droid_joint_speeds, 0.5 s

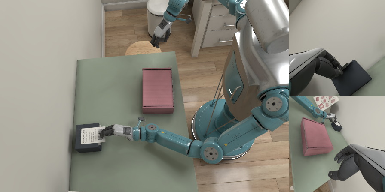R joints 81 69 -63 125 77 -66 21, 473 -234 152, 0 0 -100, 82 57 0, 39, tips 15 20 124, 21 74 126, 4 74 126. L joints 57 23 -56 60 -71 -34 120, 776 220 80, 88 2 -47, -47 -1 -88, 0, tips 15 -39 125, 21 -53 126, 4 -53 126. Torso joints 246. Base. Camera 561 570 1143, 1 -45 -89, -100 5 -4

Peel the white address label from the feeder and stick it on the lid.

[0.00, 0.00, 0.00, 0.01, 0.00, 0.00, 0.00, 0.59, 0.000, 0.000, 0.000, 0.000, 0.000, 0.000, 0.000, 0.000, 0.000, -0.01, 0.06, 0.05, 0.19, 0.20, 0.00, -0.24, 1.00, 0.001, -0.009, -0.004, -0.001, 0.005, -0.002, 0.000, 0.002, -0.001, 0.000, 0.000, 0.000, 0.000]
